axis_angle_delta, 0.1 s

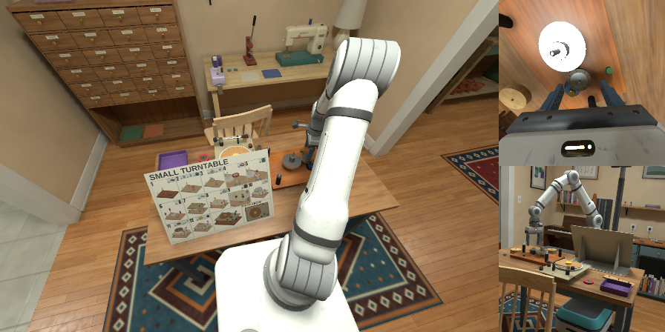R 537 -245 907, 1 0 -100, 96 -29 1, 71. Base. Head -11 51. Camera -2 136 1546, 61 -11 -78, -18 -98 0

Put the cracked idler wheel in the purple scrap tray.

position: -0.5 0.1 -0.3; rotation: 0.25 0.96 0.15 0.2; gripper: 7.4
base: 0.0 0.0 0.0
